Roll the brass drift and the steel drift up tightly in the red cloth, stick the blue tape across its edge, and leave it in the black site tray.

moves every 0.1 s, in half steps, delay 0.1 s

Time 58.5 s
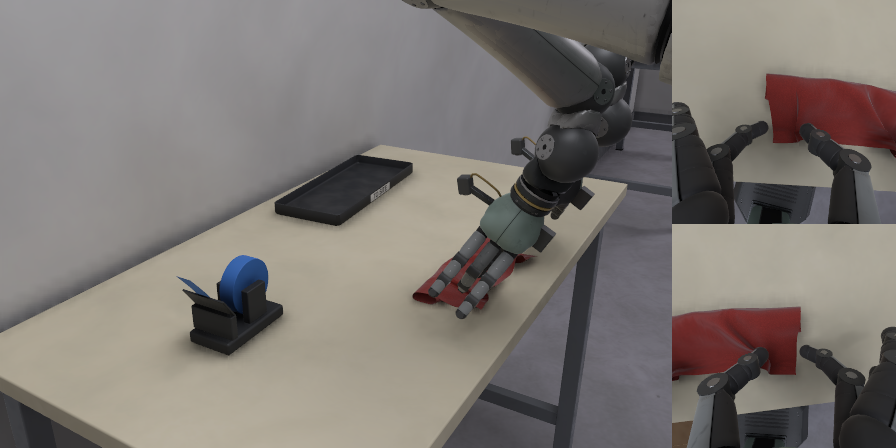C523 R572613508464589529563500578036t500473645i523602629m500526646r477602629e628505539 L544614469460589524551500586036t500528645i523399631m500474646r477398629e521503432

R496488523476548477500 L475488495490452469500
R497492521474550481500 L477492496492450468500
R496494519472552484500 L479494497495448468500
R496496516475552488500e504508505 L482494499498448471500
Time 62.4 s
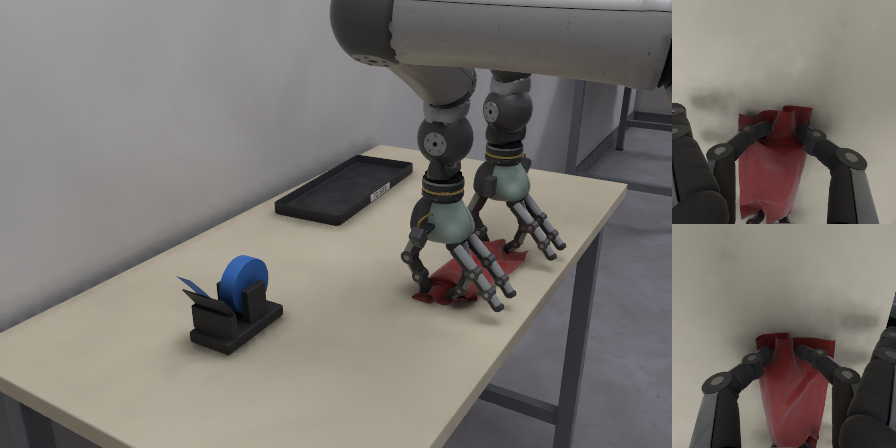C523 R564622514500600500582500442024t500478645i523603629m500521646r477603629e625516538 L533623475500600501418500557026t500522644i523397629m500479646r477398629e509516415

R499502502t500505500m500496500 L497502501t500497501m500504501
R499500502t500504500m500496500 L497500501t500497501m500504501
R499500502t500504500m500496500 L497502501t500497501m500504500
R498502503t500504500m500496500 L496502503t500496501m500506500
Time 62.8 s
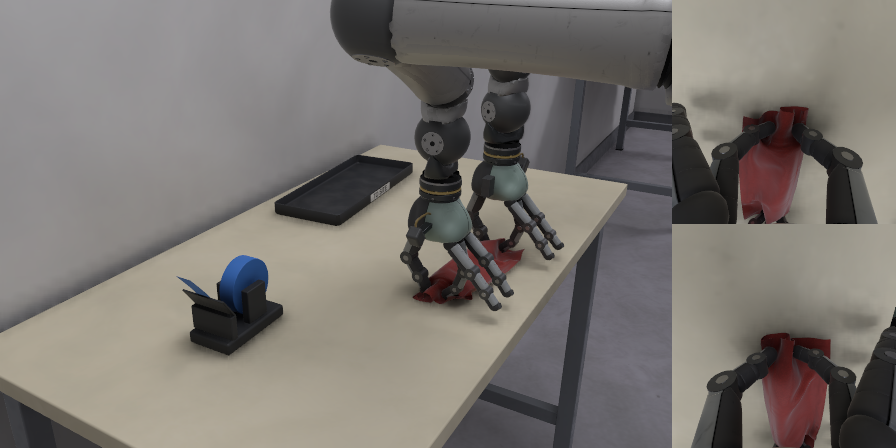C523 R563622515500600500582500442015t500483645i523603629m500516646r477603629e624516538 L532623476500600501418500557017t500518645i523397629m500483647r477398629e509516415

R496502503t500504500m500496500 L497502501t500496500m500505500
R498500503t500504500m500496500 L497502501t500496500m500505500
R499500502t500504501m500496501 L497502501t500496500m500506500
R499500502m500496500 L497502501t500496501
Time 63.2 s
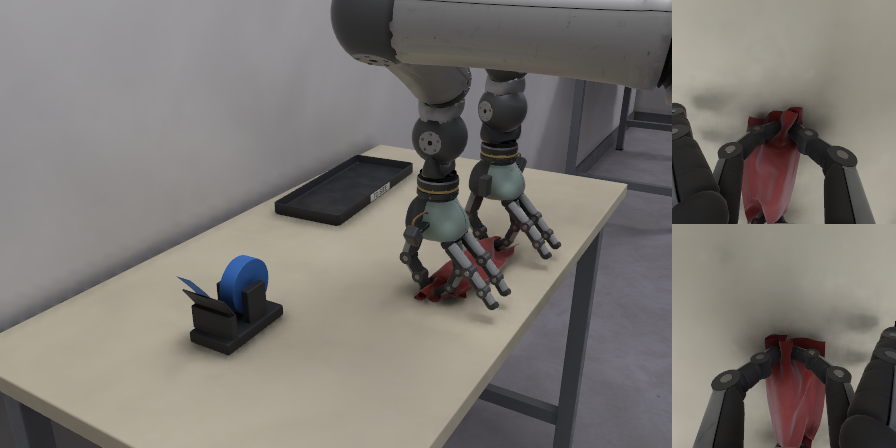C523 R562622516500600500582500443006t500488644i523603629m500512646r477603629e624516538 L531623476500600501418500557007t500513645i523397629m500489647r477398629e509516415

R496498503t500504500m500495500 L497500501498500499500t500496501m500505500
R496488503496500495500t500505500m500494500 L496488503497500494500t500496500m500506499
R496476503492500489500t500505500 L495476502492500489500t500494500m500507499
R493468505490500485500t500506500m500493499 L492468502490500485500t500494499m500508499
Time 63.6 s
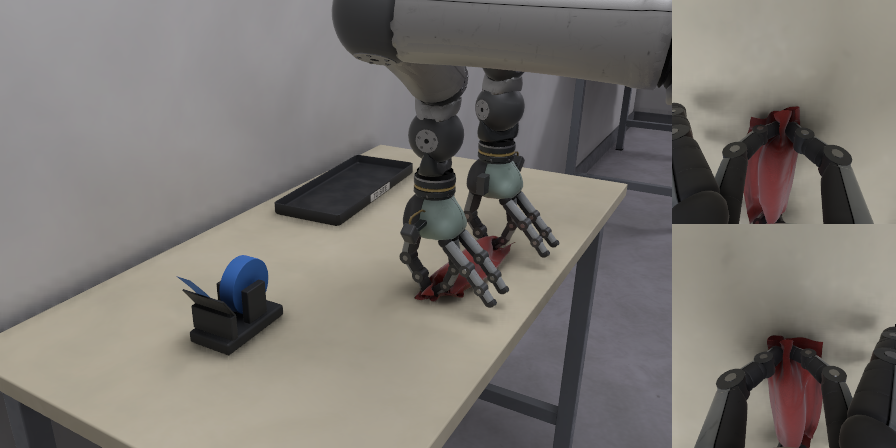C523 R562621516501600499582498442001t500491645i523603629m500509648r477603629e623515537 L530622477502600499418502558001t500510646i523397629m500491648r477398629e509515415

R489468508488500484500t500507499m500496498 L493468505488500484500t500497499m500505498
R486472508488500484500t500508496i500499501m500486494r500499501e457484467 L492472507488500484500t500491496i500502502m500516493r500502502
R488478509490500485500t500514493i500496503m500476489r500495504e456482464 L493478505490500485500t500485492i500506505m500525487r500505504
R493486505t500518490i500493506m500469483r500494505 L495486502t500481490m500530483r500506505
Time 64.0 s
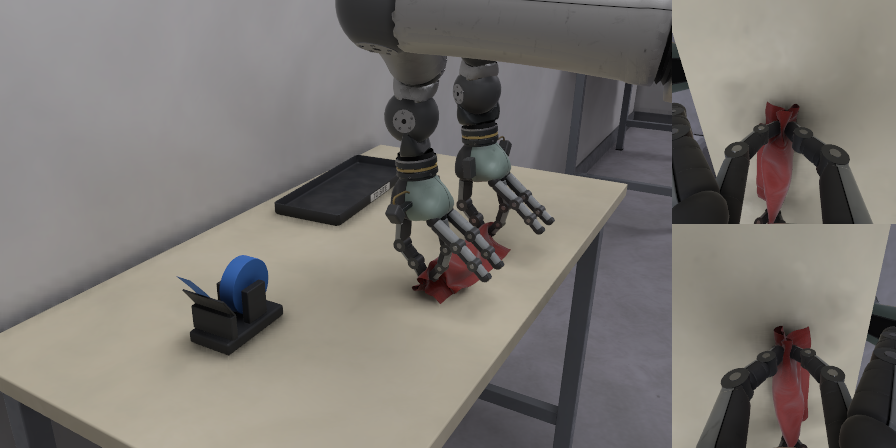C523 R559615518513599491581484443000t500493646i523602629m500510649r477602629e617512533 L529616478514599491419516557000t500509646i523398629m500491649r477398629e510513418

R500494500499500497500i500494505r500494505 Lt500481490i500506505r500506505
Ri500494505r500494505 L503496499500500500500i500506505r500506505
Ri500494505r500494505 Li500506505r500507505
Ri500494504r500493505 Li500507505r500507504
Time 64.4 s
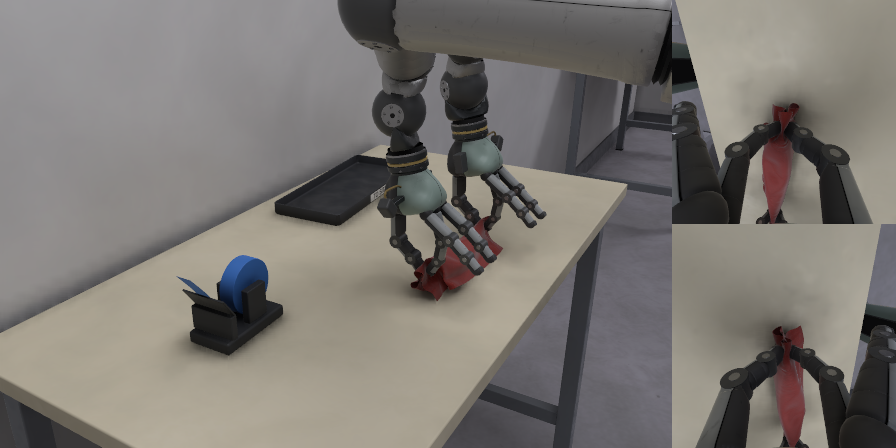C523 R558613518517598488580479444000t500492646i523595635m500509649r477596635e614511530 L528614479517598489420521556000t500509646i523404635m500491649r477405635e511513419

Rr500493504 Lr500507504
R501496498i500496502r500494504 L504494497r500507504
R505482496504500505500i500495503r500493504 L507482495503500506500i500502501r500507504
R511470492506500510500i500494503r500494503 L512472491506500510500i500502501r500507504e494476485
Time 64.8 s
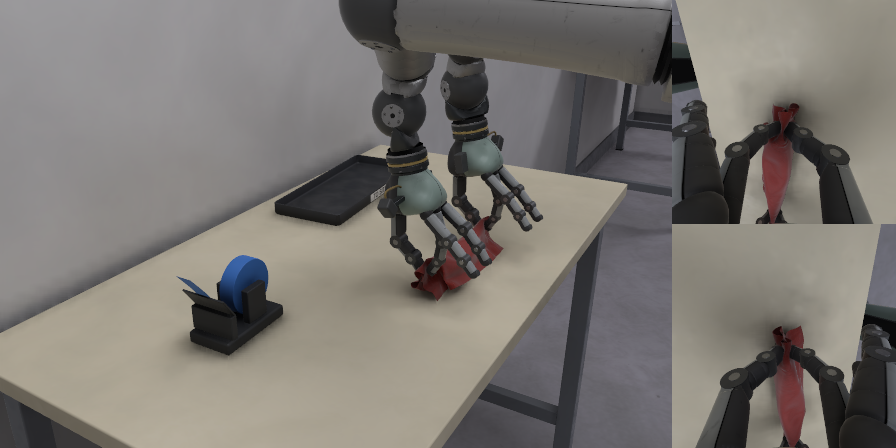C523 R558613519517598488580479444000t500492646i523589640m500509649r477588640e614511530 L528614479518598488420521556000t500509646i523411640m500491649r477413640e511513419

R522474485505500507500i500494503r500496502 L520474484505500507500i500502501r500507503
R531486481503500504500r500497501 L528484479503500504500i500503502
R531494478i500495502r500496501 L531496476i500503502
R527500481 L528500479
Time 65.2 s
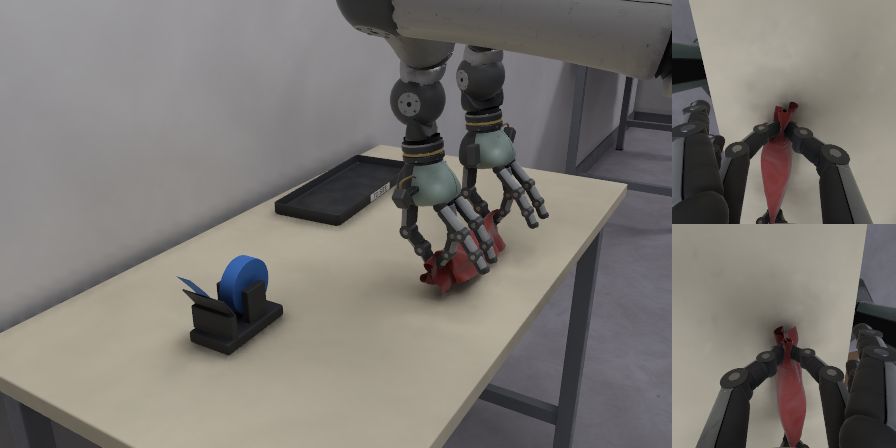C523 R562609516512599492581485443000t500492646i523582643m500509649r477582643e620507534 L532610476512599492419515557000t500509646i523414641m500491649r477422645e510509415

R521512487496500495500i500496502r500498501 L519510486496500495500i500501500
R511522492493500492500i500498501 L508522493493500492500
R496528503495500493500 L496528503495500493500
R485528510 L484526512498500495500i500503501
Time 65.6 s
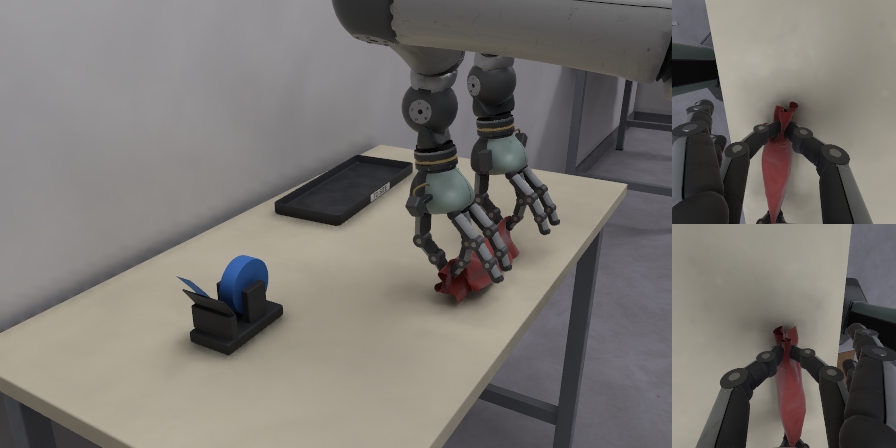C523 R566612513515598489581482444000t500492646i523578645m500509649r477578645e621509535 L536613473515598489420519556000t500509646i523416643m500491649r477423645e509511415

R480522516499500497500 L478520515i500504502
R477516517 L478518515i500504502
R475516516 L475518516i500504502
R474516518 L474516518
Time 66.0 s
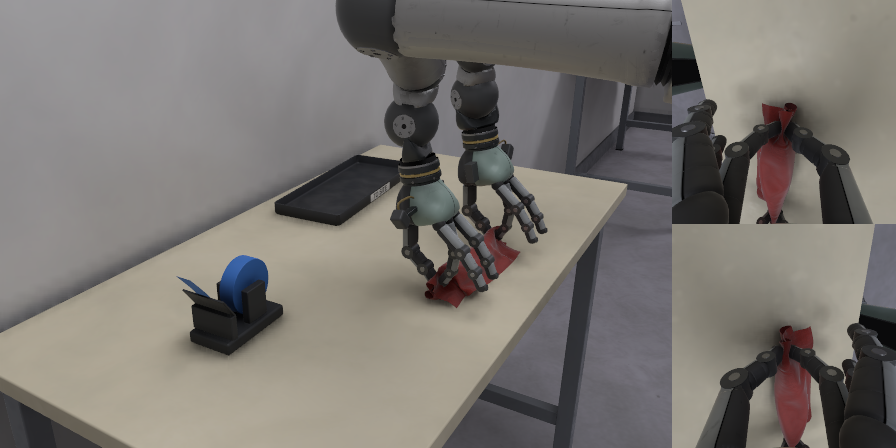C523 R562617516518598488580479444000t500492646i523578645m500510649r477578645e615513532 L532618476518598488420521556000t500509646i523420644m500491649r477423645e510515418

R474516518 L473514519
R480514516 L477514517
R488508509 L485508510
R496500503501500503500
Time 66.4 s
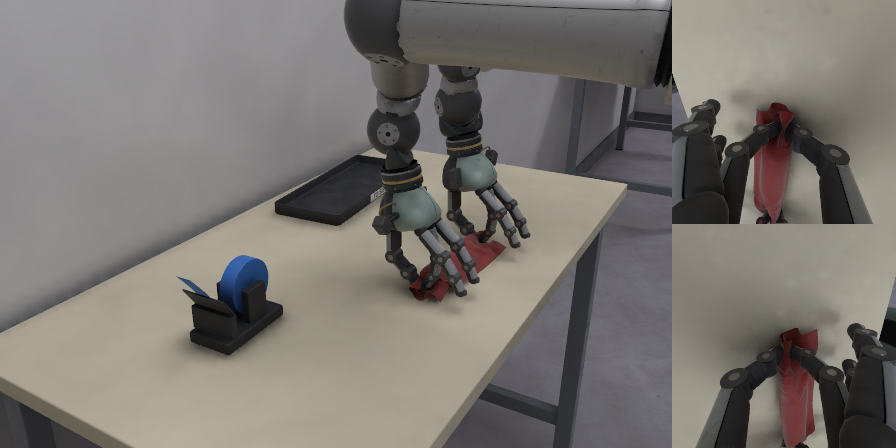C523 R556621520517598488580479444000t500493646i523578645m500510649r477578645e610516528 L526622480518598488420521556000t500509646i523422645m500491649r477423645e512517422

hold
hold
hold
Lt500482491m500529484
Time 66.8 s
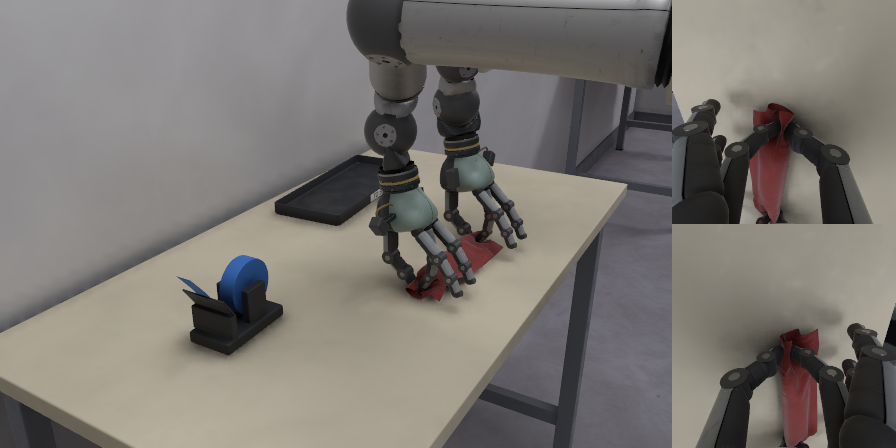C523 R555621521516598488580480444000t500493646i523578645m500510649r477578645e610516528 L525622480518598488420521556000t500509646i523422645m500491649r477423645e513517423

R503496499t500509494i500507497m500481489r500506497 L503496499t500491494i500494497m500519489r500493497
R503494499t500491498i500514492m500502496r500514492 L503494499t500508498i500483490m500497496r500484491
R503490499t500479499i500518489m500518498r500518489 L501490498t500520499i500483489m500481498r500480488
R501476498t500477500i500516490m500522500r500518488 L501476498t500522500i500487491m500478499r500484489
R504460497502500501500i500513490m500518501r500513491 L504460497501500503500i500489491r500488491
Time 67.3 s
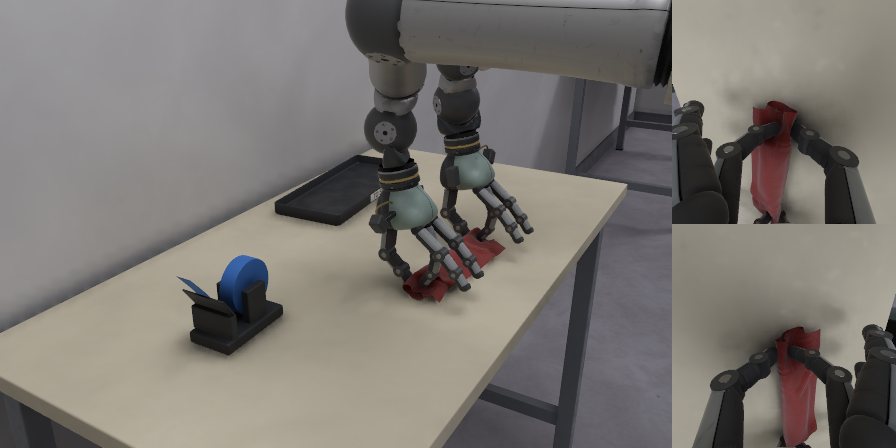C523 R555620521516598488580480444018t500482645i523593637m500517646r477593637e610516528 L525621480518598488420521556018t500519645i523407637m500483646r477406636e513517422

R513450493507500508500t500491500m500508500 L510450490506500510500t500508500i500493495m500492500
R521448491513500518500t500497500m500502500 L516448479513500518500i500495496e485458462
R526462490515500522500 L520462477515500522500i500498498
R525480489513500521500r500502498 L519480478513500521500i500499499
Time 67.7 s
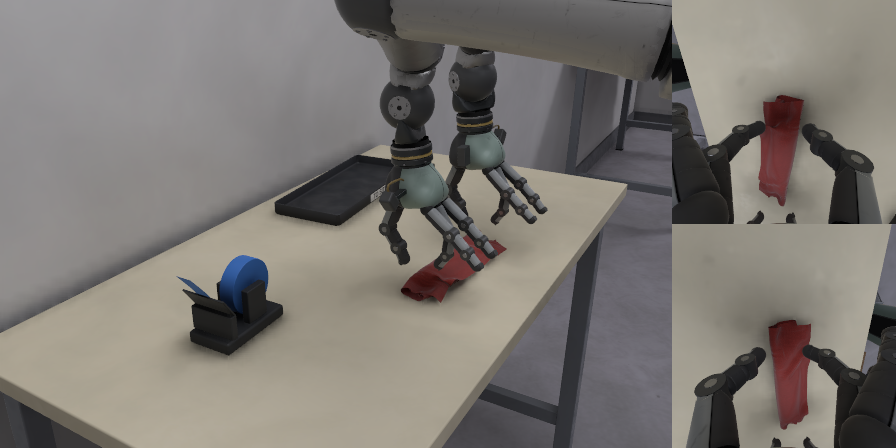C523 R558610520507600495582491443042t500469645i523602629m500529647r477601631e618509533 L527611478508600495419510557042t500530645i523399630m500471646r477397629e510509417

R513492493508500514500 L510492490509500512500
R504498497 L502498497
hold
hold
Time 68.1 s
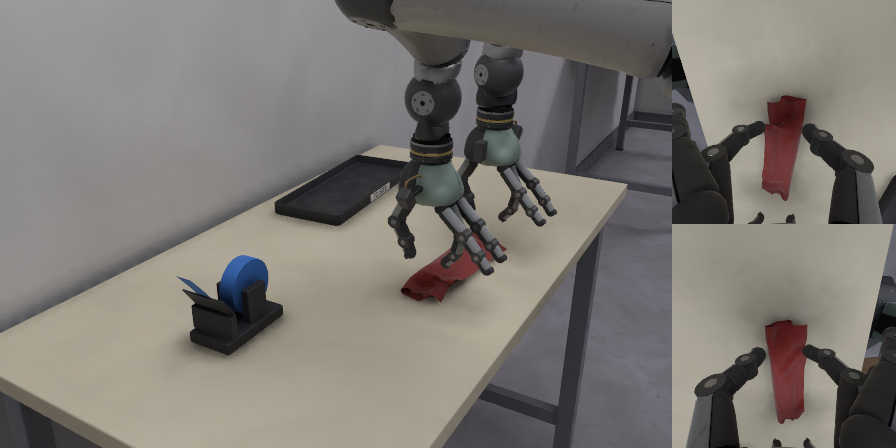C523 R560608519499600500582501443042t500469645i523603629m500529647r477601631e625507538 L528609477501600500418500558042t500530645i523397629m500471646r477397629e508507412

hold
hold
R504496497 L504498497
hold
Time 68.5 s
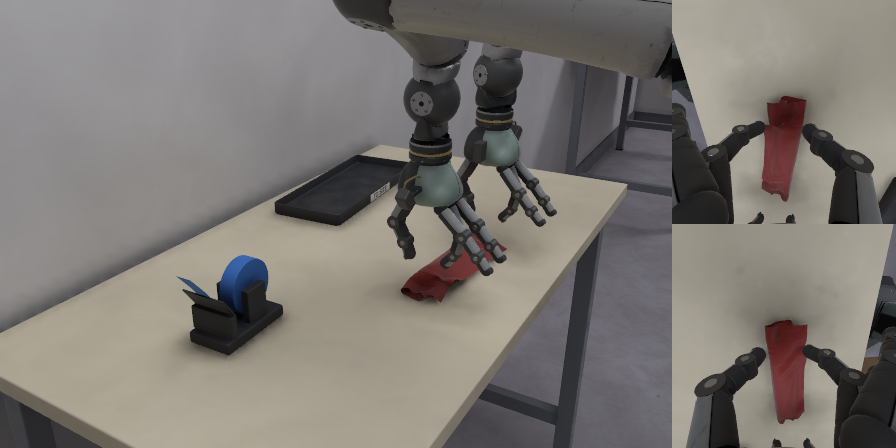C523 R560608519500600500582500443042t500469645i523603629m500529647r477601631e625507538 L528609476501600500418501558042t500530645i523397629m500471646r477397629e508507412

hold
hold
R502516497500502500500t500502499m500498499r500502498 L502514501
R503534495t500506498i500498502m500491498r500500499 L502532505t500495499i500501501m500506499r500502501
R501544494501502498500t500502500i500500501m500498500r500502498 L501542507501502503500t500499500i500500501m500501500r500501500
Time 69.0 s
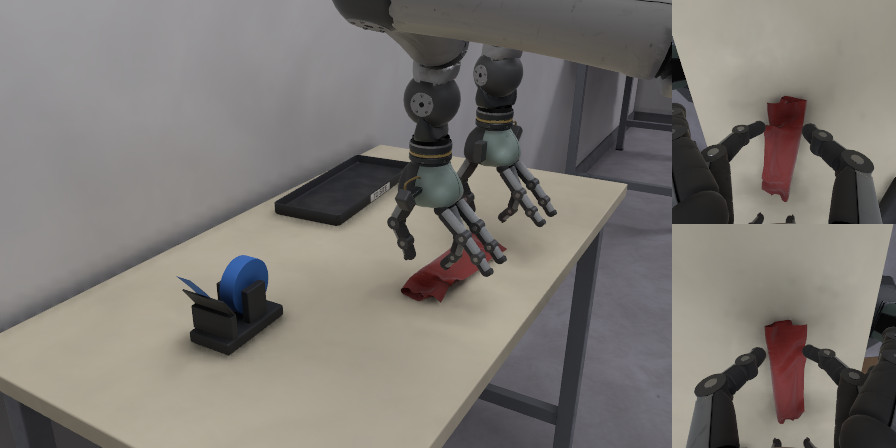C523 R560609518500600500582500442041t500470645i523603629m500529647r477601631e625507538 L529610476501600500418501558042t500530645i523397629m500471646r477397629e508508412

R500542496t500506499i500498502m500493499r500501499e483522493 L499542506t500497500m500503500
R502536497t500498501i500500499m500503501r500504496e484516491 L501534503t500501500m500499501r500499499
R501524498i500501499e490514494 L502524501500500500500r500500501
R501518498i500504496r500503498 L503518499i500499499
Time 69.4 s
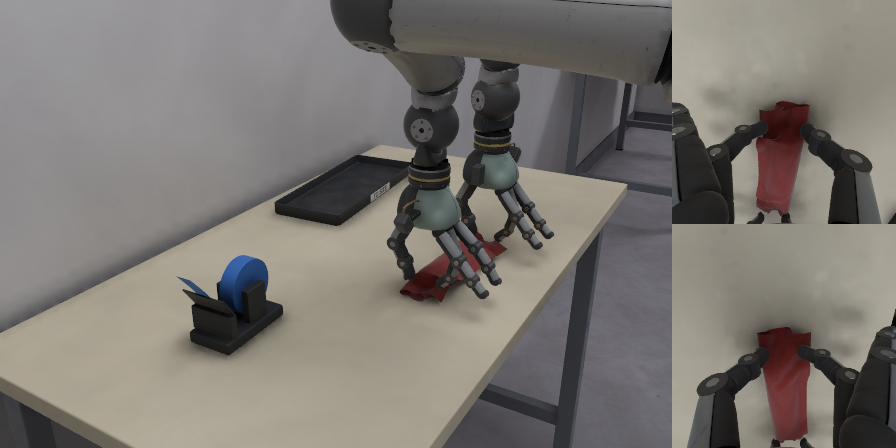C523 R560619518501600500581499441032t500474644i523600632m500523646r477599633e622512536 L528620478500600500419500558037t500528645i523398630m500473646r477398629e509513415

R503514499i500504496 L502514501i500498498r500499500
R503510499r500504496 L501508498
Ri500504496r500502498 L501502498
Ri500504496
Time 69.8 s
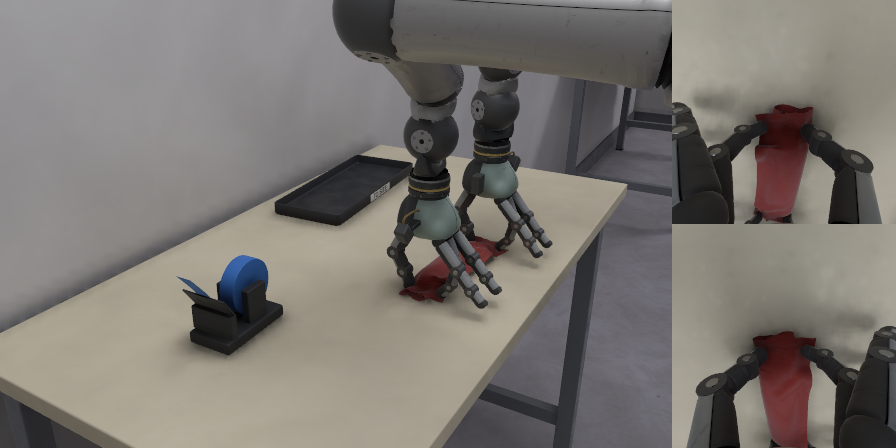C523 R560622518500600500581500442038t500471645i523600632m500527646r477601631e622514536 L528623478500600500419500558039t500529644i523399631m500473647r477398630e509515416

Lt500500501
Rt500502500i500503497m500499500 Lt500499501i500498498m500502500r500499499
R500502500t500505500m500496500 L500502500t500496500m500505500
R499502502 L497502501t500495500
R499502502t500505500i500503497m500496500 L497502501t500495500m500505500
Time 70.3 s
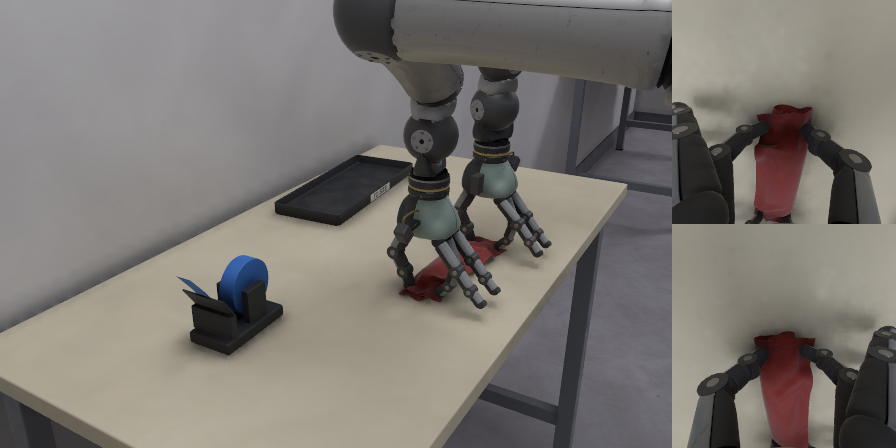C523 R560622518500600500581500441034t500474645i523599632m500525646r477602629e622514536 L528623478500600500419499558034t500527645i523400631m500475646r477399630e509515416

R499502502t500505500m500496500 L497502501t500496500m500505500
R499502502t500505500m500496500 L499502502t500496500m500505500
R500502500t500505500m500496500 L499502502t500496500m500505500
R500502500t500504500m500496500 Lt500496500m500505500
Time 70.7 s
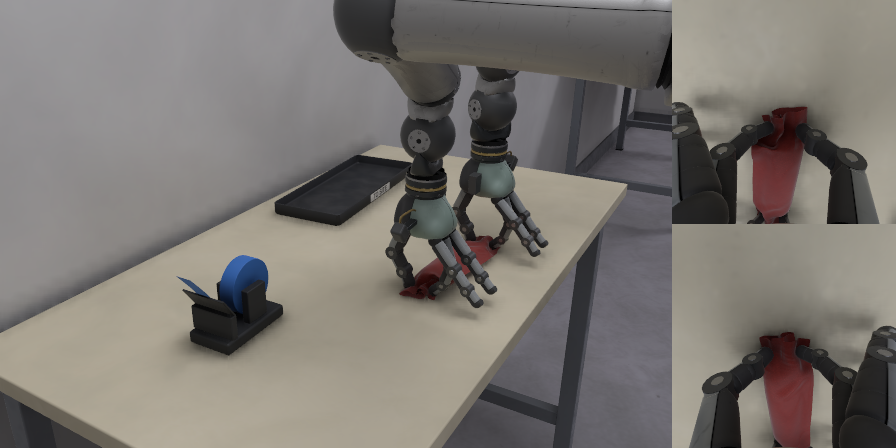C523 R559622519500600500581500441024t500479645i523599632m500521646r477602629e621514536 L527623479500600500419499558024t500522644i523400631m500481646r477399631e509515416

R497502501t500504500m500496500 L497502501t500496500m500505500
R497502501t500504500m500496500 L497502501t500496500m500505500
R497502501t500504500m500496500 L497500501m500505500
R499502502t500504501m500496501 L497500501t500497501m500505500
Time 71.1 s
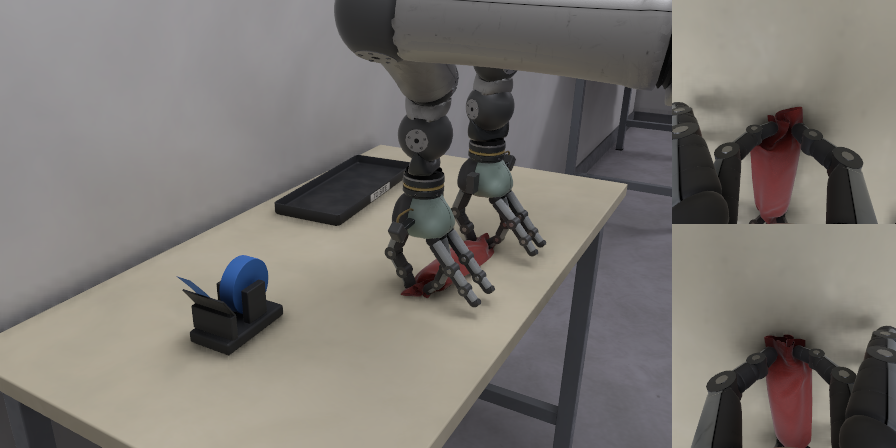C523 R558622519500600500581500441016t500483644i523599633m500517646r477602629e621514536 L526623480500600500419500558014t500518644i523400631m500486646r477399631e510515417

R499502502m500496501 L497502501t500497501m500505500
R498502503t500504500m500496500 L497502501t500496501m500505500
R496502503t500505500m500495500 L497502501t500496500m500505500
R496502503500502500500t500505500m500495500 L497502501t500495500m500506500
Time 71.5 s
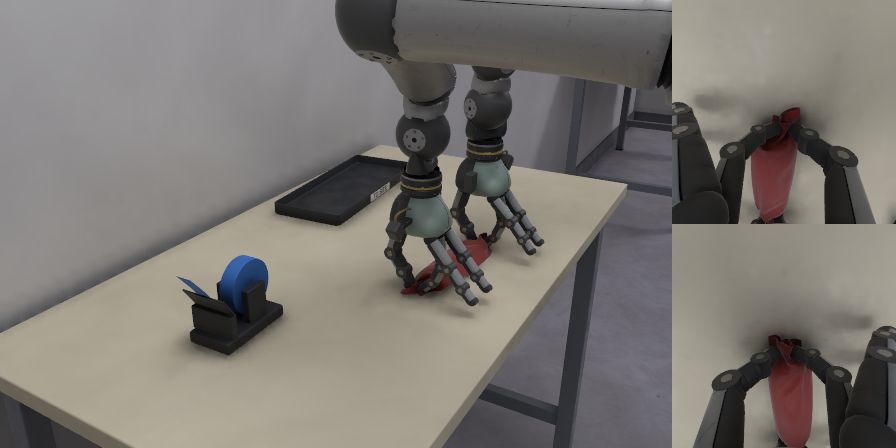C523 R557622520500600500581500442007t500488645i523599633m500513647r477602629e620514535 L525623480500600500419499558007t500514645i523400631m500490647r477399631e510515417

Rt500504500m500495500 L497502501t500495500m500506499
R499502502t500504500m500495500 L496502503t500495500m500506499
R496500503t500505500m500494500 L496500503t500495500m500502499
R496490503497500494500t500505500m500499500 L497490501496500495500t500494500
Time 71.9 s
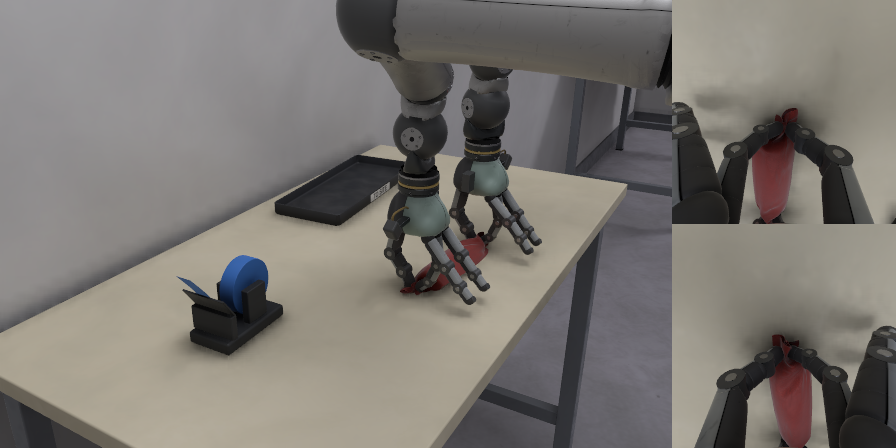C523 R557622520500600500581500441001t500491645i523599633m500510647r477602629e620514535 L525622481500600500419500558001t500510645i523400631m500491648r477399631e510515417

R496478503492500489500t500506500m500499499 L495478502492500489500
R493468505490500485500t500504498m500492497 L493468505490500485500t500493499
R489466508488500484500t500509495i500502499m500481492r500496503 L492466507488500484500t500495498i500498498m500508497
R489472508488500484500t500514492i500498501m500473487r500494505 L492472507488500484500t500490495i500501500m500518492r500501501
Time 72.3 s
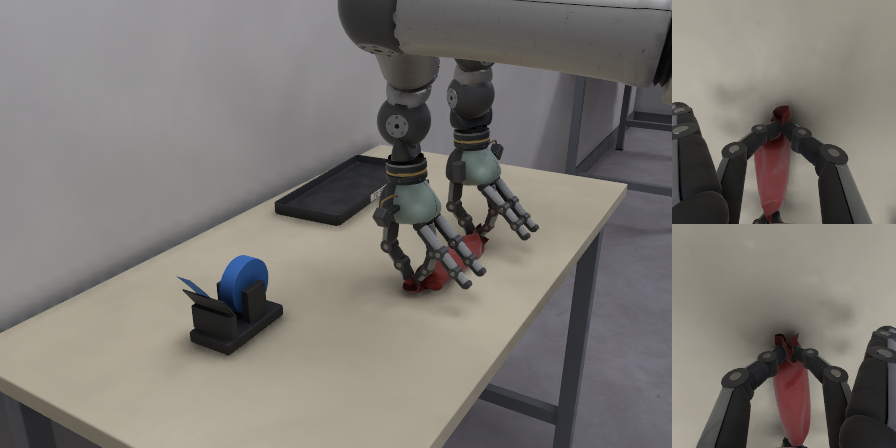C523 R555617521509599494580489441000t500494646i523599633m500512648r477602629e616513532 L523618482508599494419510558000t500507646i523400631m500489648r477399631e511514419

R490478506490500485500t500516491i500495504m500471485r500494505 L493478505490500485500t500484491i500503503m500526486r500504504
R494484503i500494505r500494505 L496486503t500483490i500505504m500529484r500507506
R500492500499500497500i500494505r500494505 Li500505504r500507506
Ri500493505r500493505 Lt500483491i500506504m500528485r500506505
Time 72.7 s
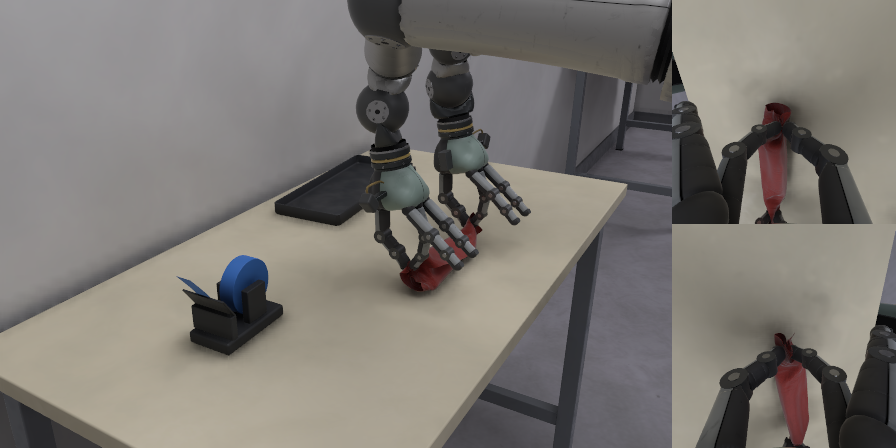C523 R553613523517598488579479442000t500493645i523595636m500511648r477595635e609512526 L522614483517598488421520557000t500507645i523405635m500490648r477404635e513513423

Ri500496503r500493504 Li500505504r500506504
Ri500497502r500494504 Li500504503
Rr500494504 Li500504503r500503502
Rr500494503 Li500502501r500504503
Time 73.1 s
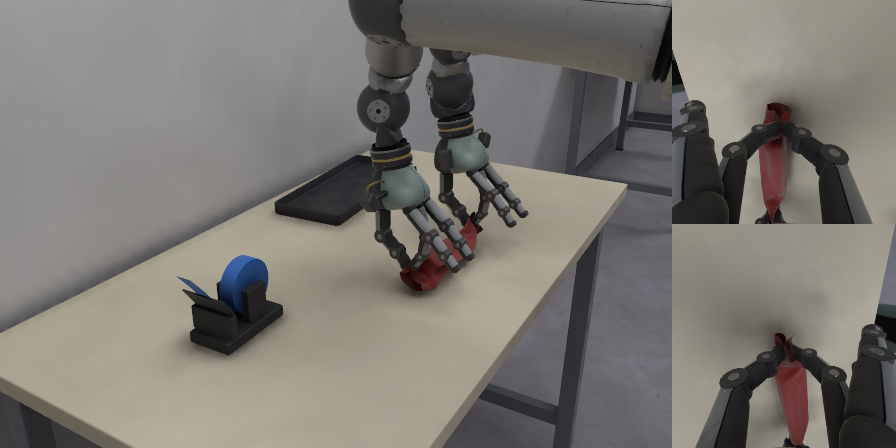C523 R553613523517598488579479442000t500493645i523589640m500511648r477587641e609512526 L522614483516598488421520557000t500507645i523410639m500490648r477411639e513512423

Rr500497501 Lr500504503
Ri500499500r500499500 Lr500501501
Rr500497501 Li500497498r500499499
Ri500498501r500495502 L501498498
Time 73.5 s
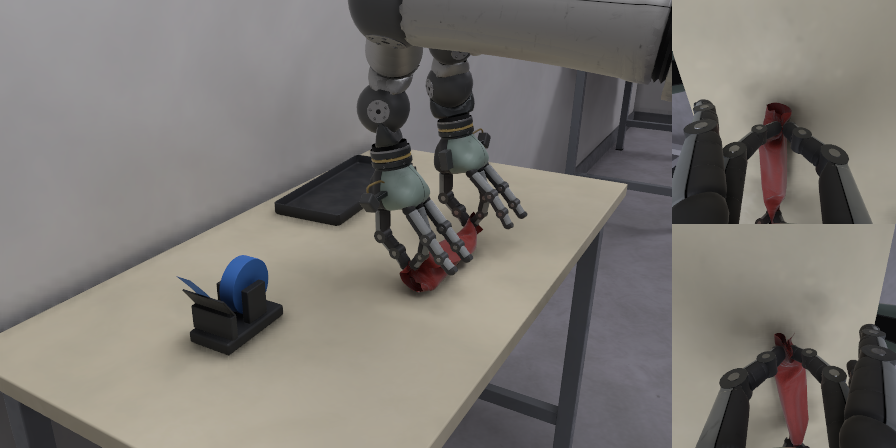C523 R553613523517598488579479442000t500493645i523587641m500511648r477583643e609512526 L522614483516598488421520557000t500507645i523416643m500490648r477413642e513512423

Ri500495503
L501498498498500499500
hold
L503498499
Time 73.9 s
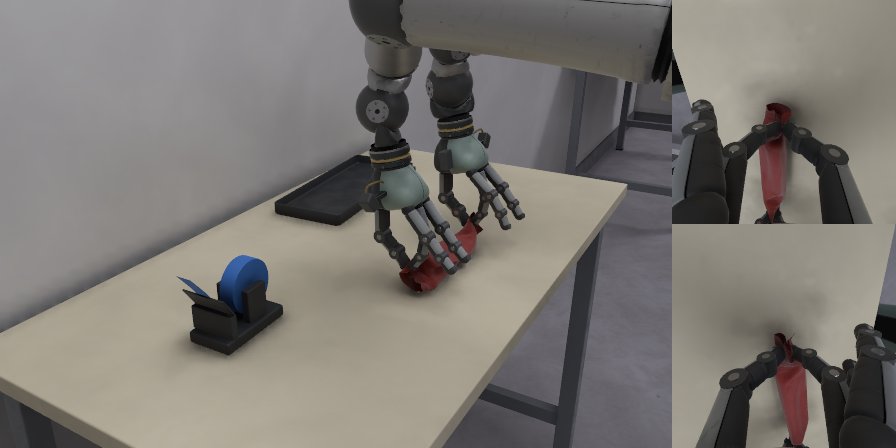C523 R553613523517598488579479442000t500493645i523583643m500511648r477578645e609512526 L522614483517598488421521557000t500507645i523415642m500490648r477416643e514513423

Lr500495497
hold
hold
hold
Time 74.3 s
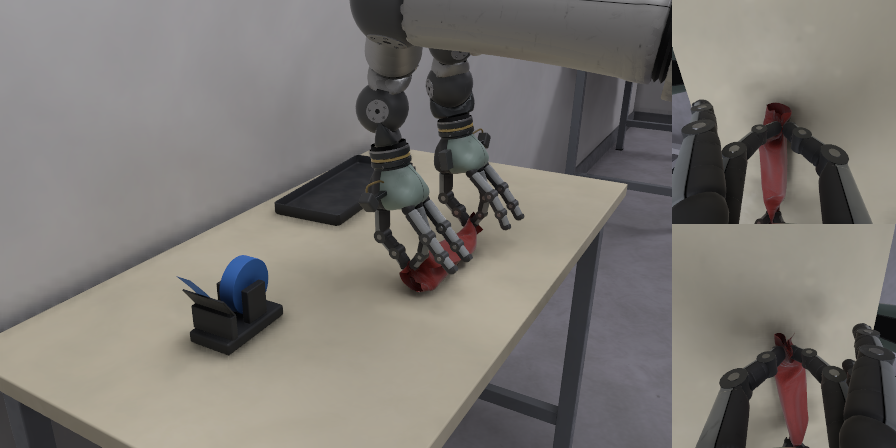C523 R553613523517598488579479442000t500493645i523582644m500511648r477578645e609512526 L522614483517598488421521557000t500507645i523414642m500490648r477413641e514513424

hold
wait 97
R506506497503500506500 L509506491505500507500
R511516492508500511500 L517516486509500512500
R514520492510500515500 L523522483512500516500
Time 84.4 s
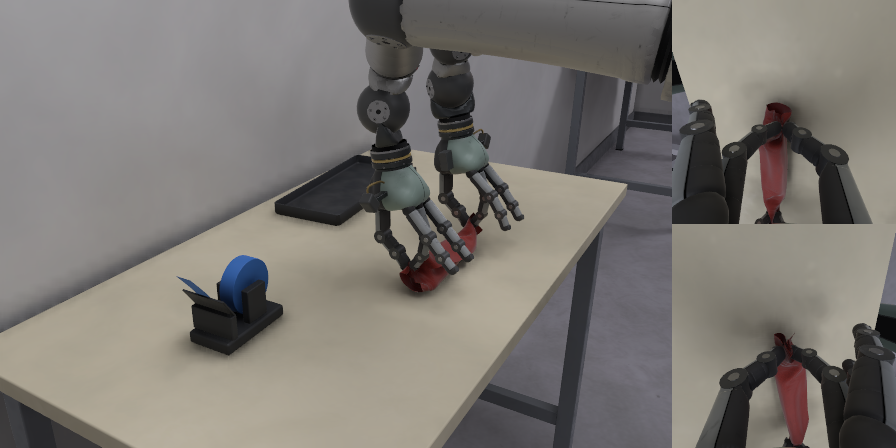C523 R553614523516598489579481442000t500493645i523582644m500511648r477578645e610512527 L522615482515598489420519557000t500507645i523413642m500490648r477411640e513513422

R514520492511500517500 L523522483512500516500
R513522493511500517500 L522520485512500516500
R511518492510500515500 L521518487511500513500e496502491
R506510494507500508500 Le499502497
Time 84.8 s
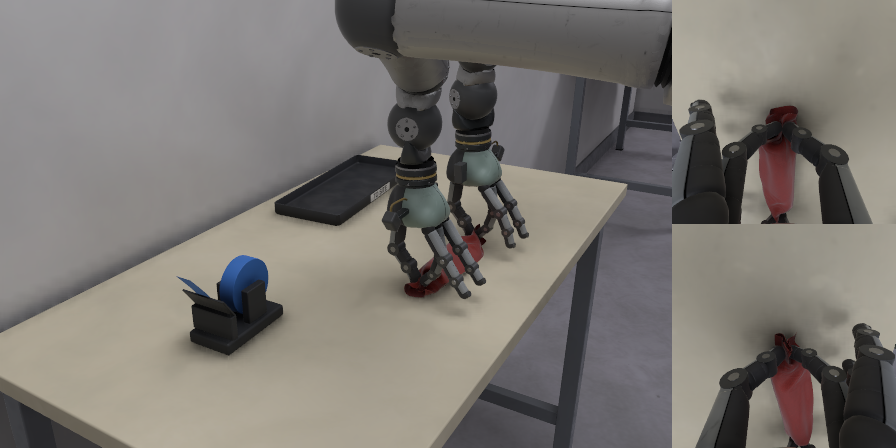C523 R555619521504600497581495441000t500493645i523582644m500511648r477578645e618514534 L526620479503600497419504558000t500507645i523413642m500490648r477411640e510514417

L505502496
L501500498500500500500
L501500498
hold
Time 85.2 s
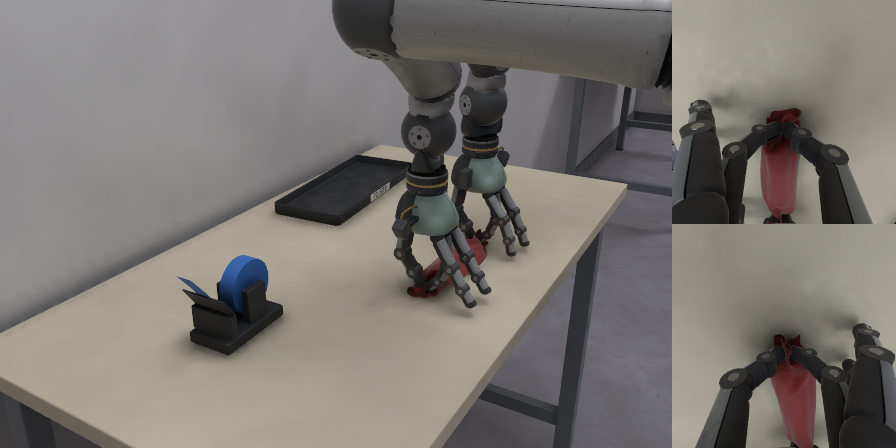C523 R556620521500600500581500441000t500493645i523582644m500510648r477578645e620514535 L528621479500600500419500558000t500507645i523413642m500490648r477411640e509514416

Lt500483491i500497498
L501498498t500493495i500496497m500517491r500496497
L501496498t500511499i500493495m500496497r500492494
L501494498t500523500i500488491m500481499
L501492498t500524500i500488491m500477500r500487489
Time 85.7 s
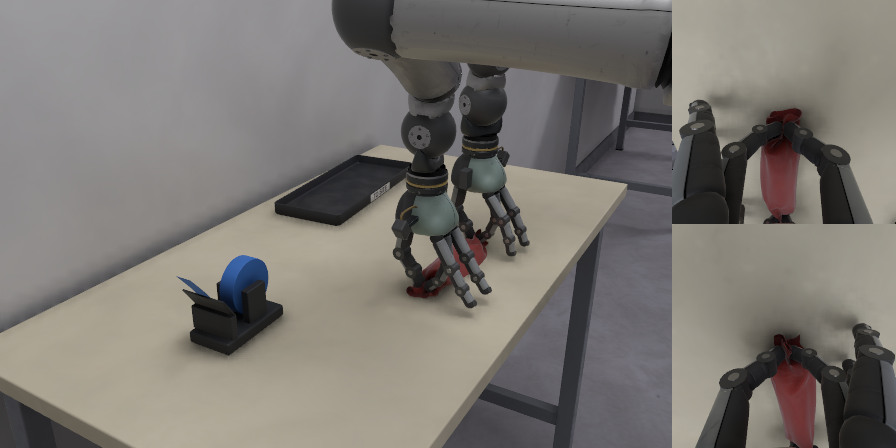C523 R556620521501600500581500441000t500493645i523582644m500510648r477578645e620514535 L528621478500600500419500558000t500509645i523412641m500491646r477410639e509514416

L501490498t500517500m500482501
R503498499 L501488498m500492501
L498486499t500503500i500496497m500498500r500495495
L498486499i500496496r500497498
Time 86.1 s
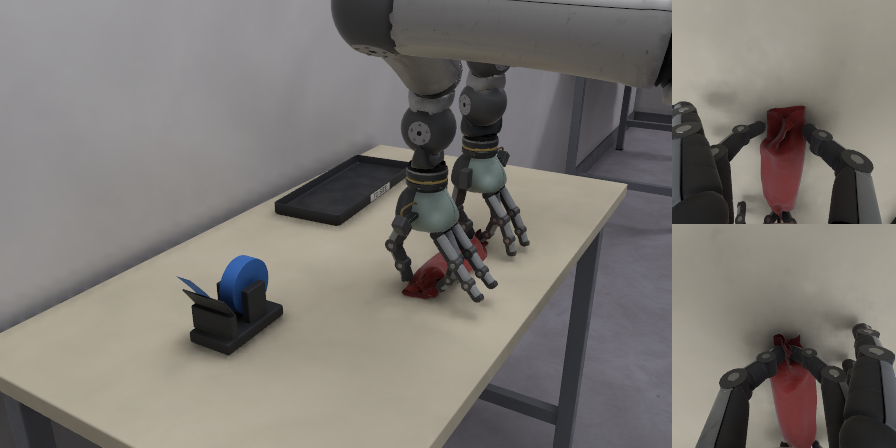C523 R556620521501600500581500441000t500493645i523582644m500510648r477578645e620514535 L528619478500600500419500558043t500531645i523402634m500470646r477401633e509513415

L499486497i500496496
L501486498r500496496
L501486498
L501486498r500498498
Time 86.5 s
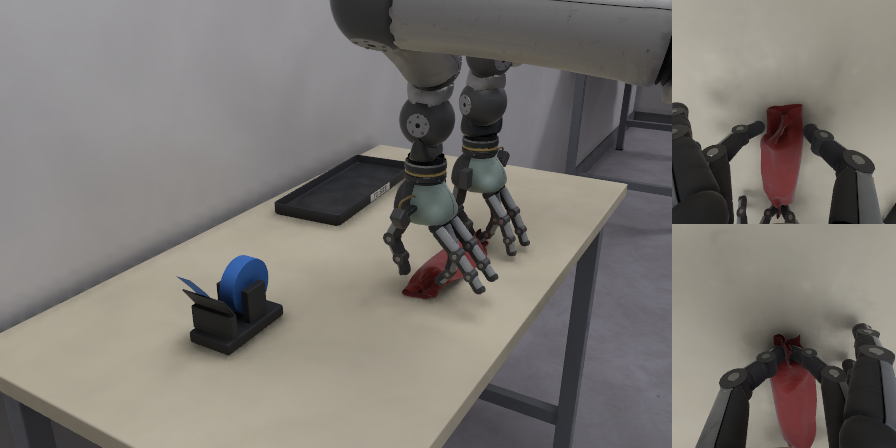C523 R556620521501600500581500441000t500493645i523582644m500510648r477578645e620514535 L527617478500600500419500558044t500532645i523398630m500470646r477399631e509512414

L498486499
L498486499
L501486498
L501486498
